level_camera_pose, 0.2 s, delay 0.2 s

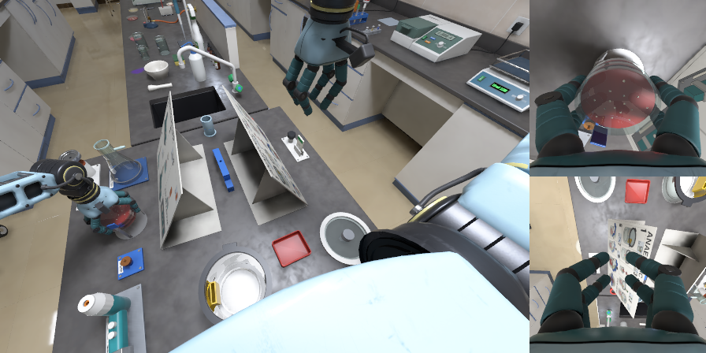R 92 232 347, 0 100 0, -89 0 -45, 21, tips 19 -18 131, 19 19 131, -19 19 131, -19 -19 131. L -449 574 256, 0 100 0, 62 0 78, 78, tips 18 47 131, 19 -47 131, -19 -46 132, -19 46 132. Base. Camera 1543, 0 82 58, 100 0 0
R523558337500600500411500455021t500500500i500500500m500500500r500500500 L388644314500600500562500578078t500500500i500500500m500500500r500500500 B500500500

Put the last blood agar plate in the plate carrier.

L388653314500600500562500578064t500487500i501521499m501518499r501481499
